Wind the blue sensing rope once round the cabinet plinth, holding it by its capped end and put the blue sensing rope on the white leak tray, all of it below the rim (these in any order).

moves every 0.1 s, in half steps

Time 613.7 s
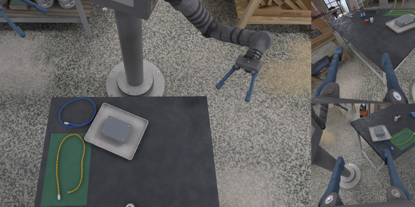C568 R384688413574556461457494410124e330716492 L587718348453538421432541561124e581742457

L500500500500500500460
L494500497502500500460
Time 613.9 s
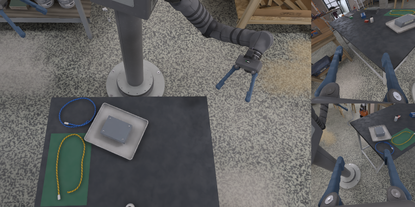C568 R384688413574556461457494410124e330716492 L587718348453538421432541561124e581742457

L485500492504498500460
L468502483510496499500
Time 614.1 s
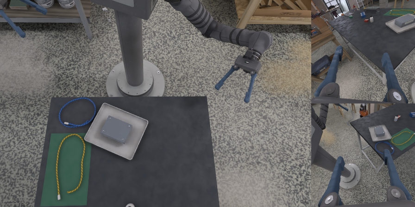C568 R384688413574556461457494410124e330716492 L585718347453540421432540561119e581742457

L449502476514494500500
L430502468520490500460
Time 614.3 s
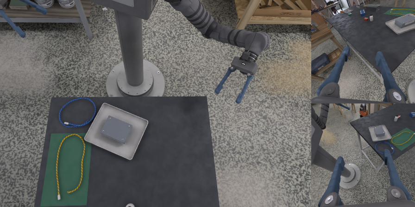C568 R384688413574556461457494410124e330716492 L580719345455544422430537561084e582742455

L415504461522488500460e506496463
L401504461526486499460e511490451
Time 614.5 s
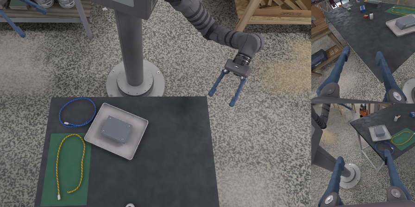C568 R384688413574556461457494410124e330716492 L572719341458550424428533561084e582742453

L389504460530484501460e517482440
L377502464532482500463e524470427
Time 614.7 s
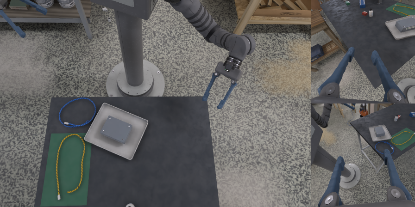C568 R384688413574556461457494410124e330716492 L562720337462557427425526560044e584740447

L369502466532480500500e533456414
L366502471530478499500e554424409
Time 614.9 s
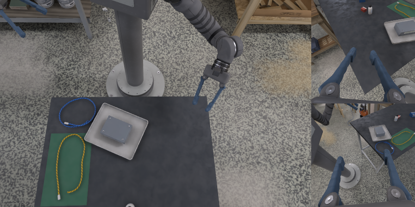C568 R384688413574556462457494410124e330716492 L550720334466564431421521558044e587737440

L362502475530478499500e573382399
L373504482528480499500e567366396
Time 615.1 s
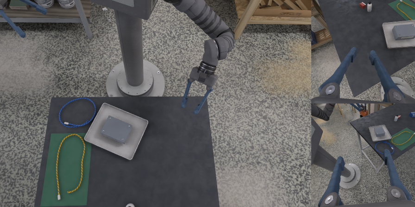C568 R384688413574556462457494410124e330716491 L538720332472571435417516554042e593728431

L390504488522482502500e549366398
L405504493518484502500e529370404
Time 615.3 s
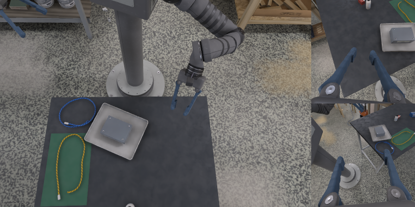C568 R384688413574556462457495410124e330716492 L528720331476575438414513549042e598715421

L413504496516488502500e512382410
L427504496514488502500e493410418
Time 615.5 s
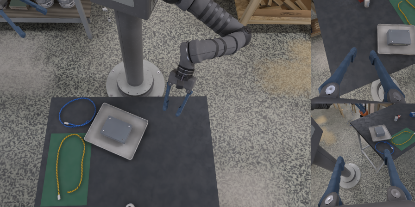C568 R384688413574556462457495410124e330716491 L520721330479578441412511546042e600703413

L437502497512490503500
L439502499510490503500
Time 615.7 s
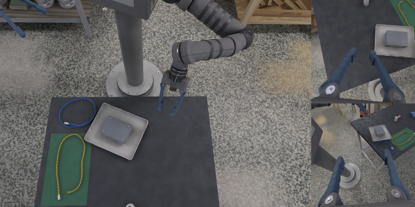C568 R384688413574556462457494410124e330716491 L517721330480579442410509543042e598697406

L437502497510492501500
L429502498512490501500
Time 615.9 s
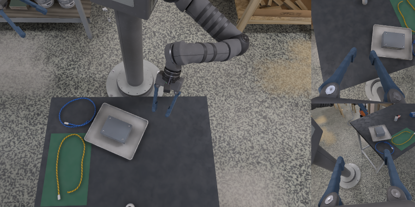C568 R384688413574556462457494410124e330716491 L510721329482582445409507540042e593699399

L416502501514488500500e415510411
L402502503516484500500e411482405
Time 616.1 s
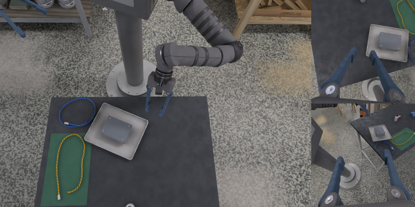C568 R384688413574556462457494410124e330716491 L504722329483583447408505538042e586700392

L392502504516482498500e406454402
L384504507516480498500e394440403
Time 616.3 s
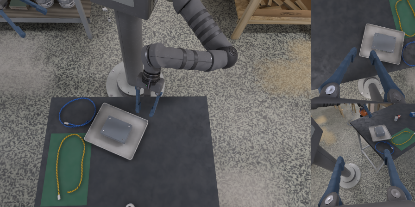C568 R384688413574556462457495410124e330716491 L492722330488587452405504531042e578697382

L374506510518478498500e381442409
L367508513518476500500e366444419
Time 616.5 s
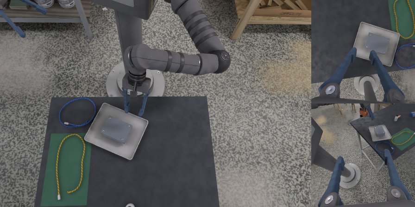C568 R384688413574556462457495410124e330716491 L480723330492589456403503524042e567692374

L363510516518474500500e361440429
L361512518516474500500e359434444
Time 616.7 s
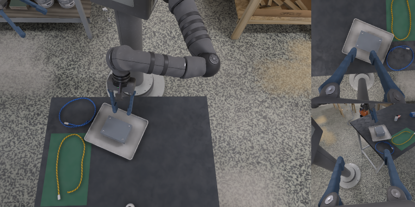C568 R384688413574556462457495410124e330716491 L468724332495592460401502516042e555686367

L360514522514474500500e356432456
L356516524512476501500e350432471
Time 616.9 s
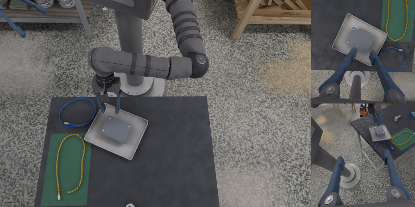C568 R384688413574556462457495410124e330716491 L455725333499593464400502508042e541680362

L356520526512476501500e349436483
L358524526510476501500e349444497
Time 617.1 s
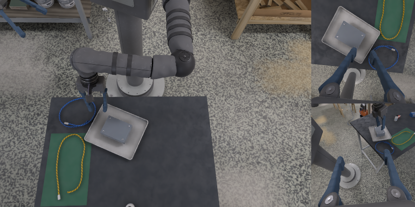C568 R384688413574556462457495410124e330716491 L442727335502595468400502500042e527674360

L366530525510476503500e356470508
L374532524508476503500
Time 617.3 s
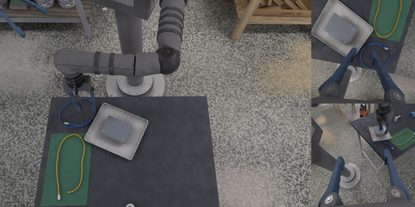C568 R384688413574556462457495410124e330716491 L430730337505596471400503492042e514670360

L386540523506478503500e380510524
L394546522504482504500e391516528
